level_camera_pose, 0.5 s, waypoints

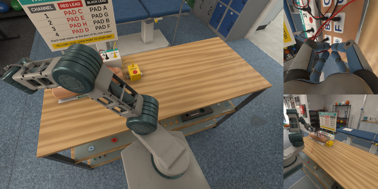R -446 542 474, -18 80 57, -50 43 -75, 14, tips 0 -17 157, 14 0 155, 0 15 156, -18 0 157. Base. Head -18 56. Camera 1526, 0 83 56, 100 0 0
R389636369482580557450543425014t500500500i500500500m500500500r500500500 B500500500 E500500

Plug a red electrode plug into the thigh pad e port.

R389643368482580557450543425012t500502499r504500498 E501500
